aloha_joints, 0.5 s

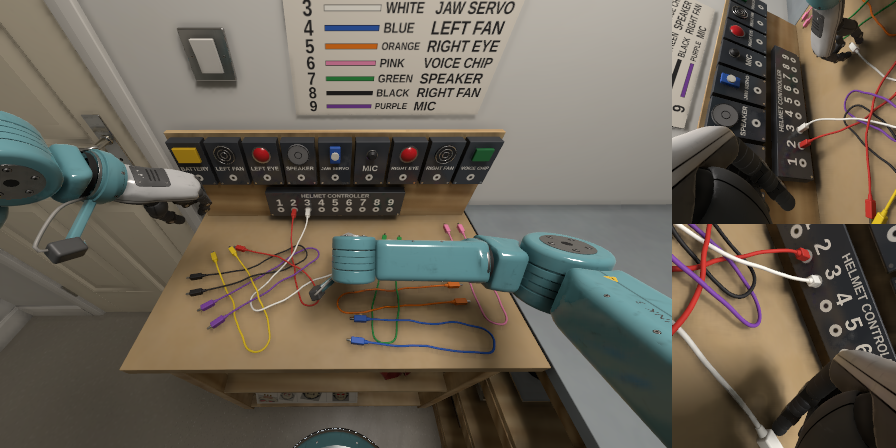R joints 76 18 -89 107 25 -96 65, 500 -51 15, 9 -33 -94, 97 25 0, 9, tips 15 30 125, 15 64 126, 6 43 75. L joints 57 63 -29 130 67 -79 -10, 489 268 197, 35 24 -91, -58 82 0, 11, tips 16 -28 124, 15 -65 125, 7 -43 74. Torso joints 239. Base. Head 0 46. Camera 177 0 494, 70 0 -72, 0 -100 0
[0.998, 1.100, -0.500, 2.266, 1.176, -1.377, -0.177, 0.11, 0.016, -0.028, 0.124, 0.015, -0.065, 0.125, 0.007, -0.043, 0.074, 1.329, 0.309, -1.557, 1.870, 0.429, -1.681, 1.143, 0.09, 0.015, 0.030, 0.125, 0.015, 0.064, 0.126, 0.006, 0.043, 0.075, 0.239, 0.000, 0.000, 0.000, 0.000, 0.801]

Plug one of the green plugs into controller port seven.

[1.000, 1.099, -0.501, 2.266, 1.176, -1.379, -0.177, 0.11, 0.016, -0.028, 0.124, 0.015, -0.065, 0.125, 0.007, -0.044, 0.074, 1.326, 0.312, -1.561, 1.868, 0.428, -1.677, 1.143, 0.00, 0.015, 0.041, 0.124, 0.016, 0.052, 0.125, 0.006, 0.043, 0.074, 0.238, 0.000, 0.000, 0.000, 0.002, 0.801]
